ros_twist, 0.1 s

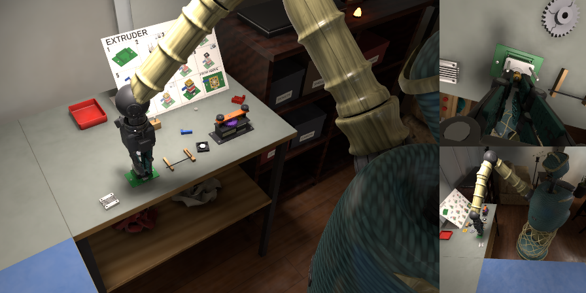R 696 -272 65, 0 1 -100, -65 -76 0, 11. Base. Camera 293 447 895, 17 -71 -68, -97 -26 2

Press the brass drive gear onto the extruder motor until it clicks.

twist: {linear: {x: 0.006, y: 0.007, z: -0.007}, angular: {x: 0.00, y: 0.00, z: 0.00}}
gripper: {position: 0.000}
cmd_vel: {linear: {x: 0.000, y: 0.000}, angular: {z: 0.00}}
